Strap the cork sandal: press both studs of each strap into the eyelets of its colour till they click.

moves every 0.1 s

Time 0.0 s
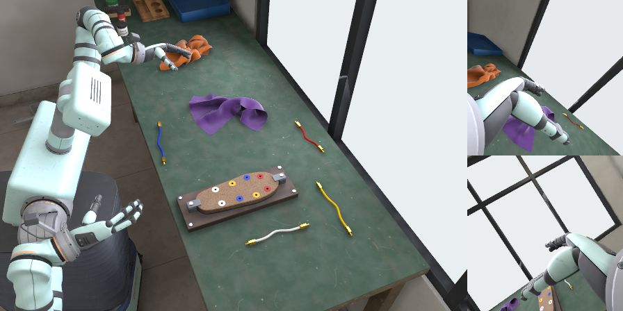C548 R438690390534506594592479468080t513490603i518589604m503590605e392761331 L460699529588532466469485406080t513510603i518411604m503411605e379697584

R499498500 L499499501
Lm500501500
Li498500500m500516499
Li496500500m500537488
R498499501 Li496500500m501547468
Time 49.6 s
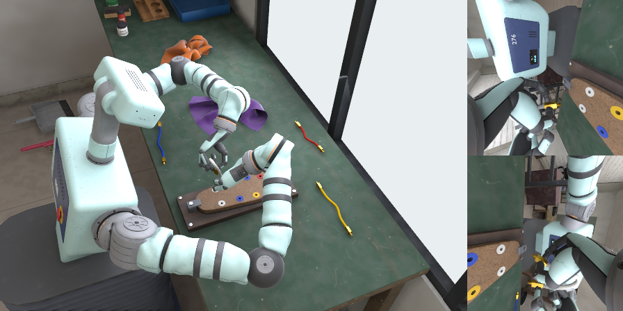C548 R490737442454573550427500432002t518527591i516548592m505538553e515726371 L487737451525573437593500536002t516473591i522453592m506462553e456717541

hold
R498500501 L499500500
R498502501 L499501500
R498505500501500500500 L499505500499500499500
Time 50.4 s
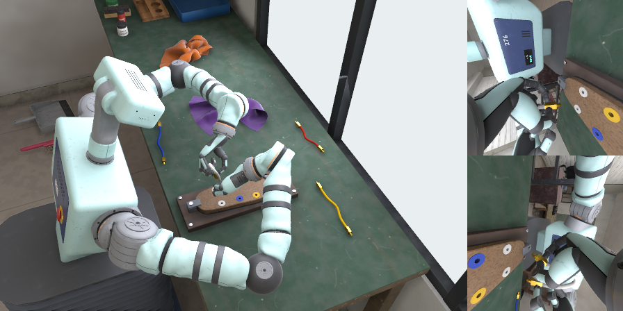C548 R490742442451568554427500432002t519528590i516548592m505538553e514730369 L487742451526568432593500536002t515473592i522453592m506462553e455723543

R499513500505500505500 L499513500494500497500
R499513500505500504500 L499513500494500497500
R498513500505500504500 L499513500494499497500
R498513500505500504500 L498512500494499498500
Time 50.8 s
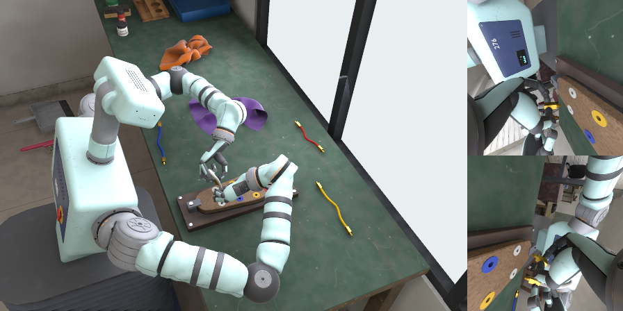C548 R490748442446561558427500432002t518528590i515548592m505538553e513736366 L487748450529561426593500536002t515473592i522453592m506462553e452730545

R499511500504500503500 L498510500495500499500
R499508500 L499508500
R499506501500500501500 L499506499499500499500
R498503501 L499504499
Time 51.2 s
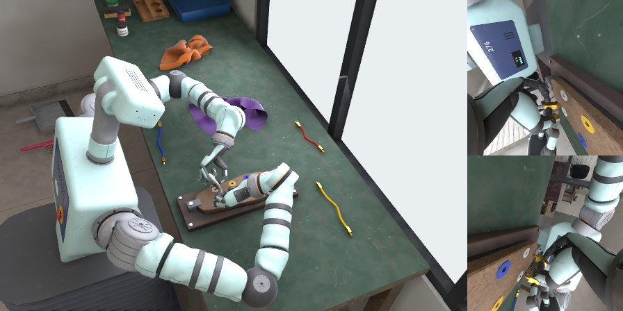C548 R490753442444556561427500432002t518528590i515548592m505538553e512739365 L487753450530556423593500537002t514473592i522453592m506462553e450735546

R498501500 L499501500
R499500500 L499499500
hold
hold
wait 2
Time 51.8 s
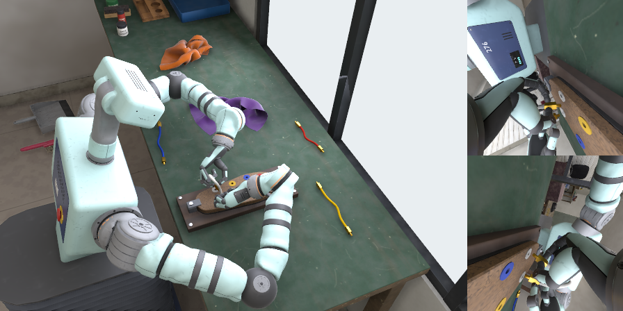C548 R490753443444556561427500432002t517528590i515548592m505538553e512739365 L487753450530556423593500537002t514473592i522453592m506462553e450735546

hold
R498499501 L498498500503500501500
R497499501 L496498501507500503500
R497499501 L495498501511500504500
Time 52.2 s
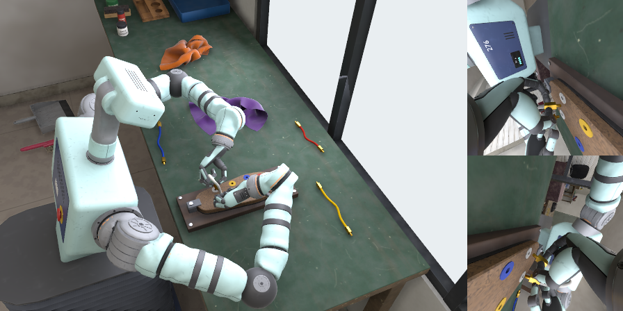C548 R489754443444556561427500432002t517528590i515548592m505538553e512739365 L487753451529562427593500537002t514473592i522453592m506462553e451733545

R497499501 L494497501513500505500
R498499501 L495497501512500505500
L496497500509500503500
Rt499510495i502489493
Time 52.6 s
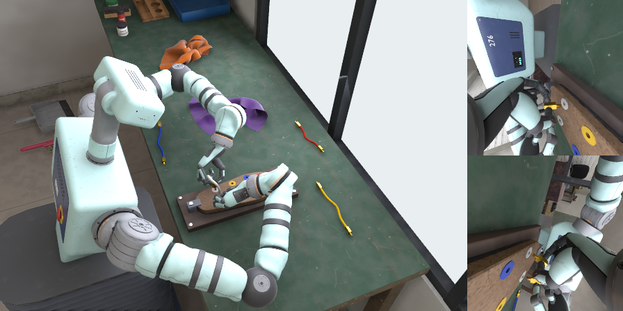C548 R489754443444556561427500432002t517528590i515548592m505538553e512740366 L485753451525574438593500537002t514473592i522453592m506462553e454726543

hold
hold
hold
hold
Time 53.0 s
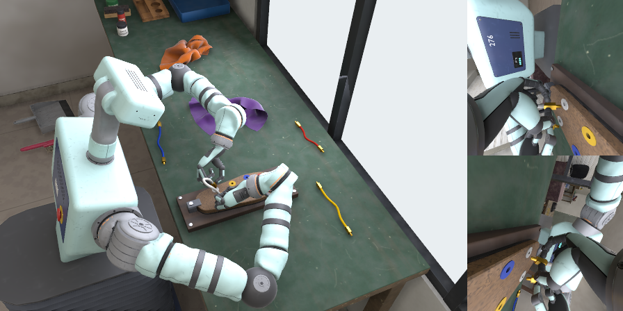C548 R489754443444556561427500432002t514527591i521547591m505538553e512740366 L485753451525574438593500537002t513472592i522453592m506462553e454726543

Rt503512493
hold
hold
hold
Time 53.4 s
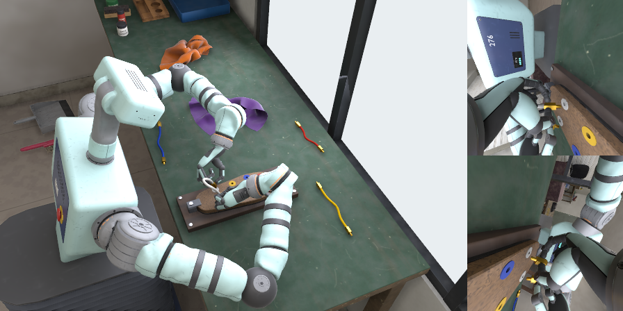C548 R489754443444556561427500432003t514527591i521547591m505538553e512740366 L485753451525574438593500537002t513472591i522453592m506462553e454726543

Rt504512493i497490494
hold
hold
Rt504512493i501492496
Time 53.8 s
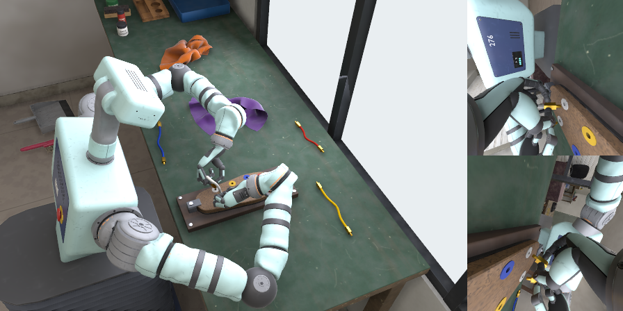C548 R489754443444556561427500432003t516527591i516547591m505538553e512740366 L485753451525574438593500537002t514472592i522453592m506462553e454726543

hold
hold
hold
hold
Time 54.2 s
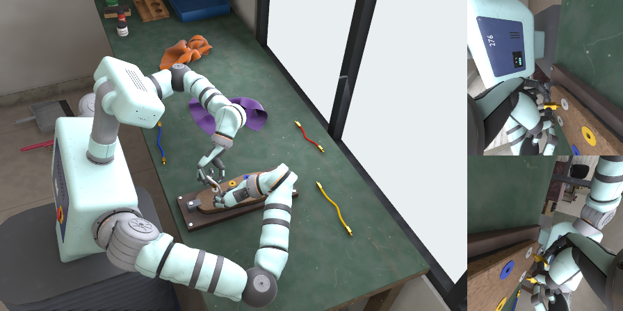C548 R489754443444556561427500432002t518528590i516548591m505538553e512740366 L485753451525574438593500537002t514472592i522453592m506462553e454726543

hold
Rt501511495i502491495
hold
hold
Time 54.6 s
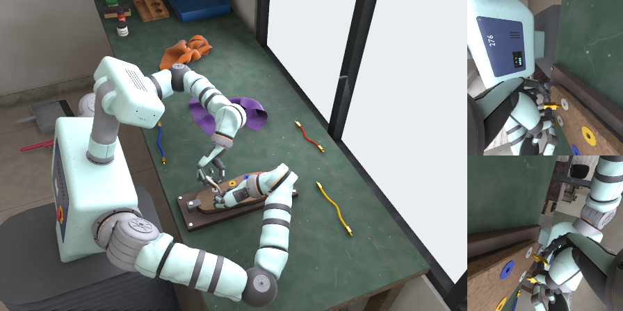C548 R489754443444556561427500432003t518528590i517548592m505538553e512740366 L485753451525574438593500537002t514472592i522453592m506462553e454726543

Rt500511494i500490494
hold
R497499500 L498499500
R493501500 L497500500
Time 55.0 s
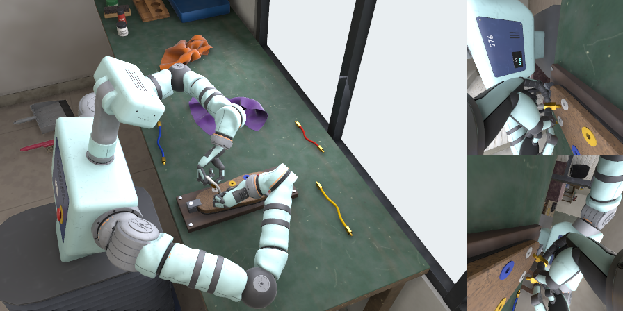C548 R488754443444556561427500432002t517528590i515548591m505538553e512740366 L485753451525574438593500537002t514472592i522453592m506462553e454726543

R491503499 L497502500
R494503499 L497502500
R497503500 L498502500
R498503501 L499503500
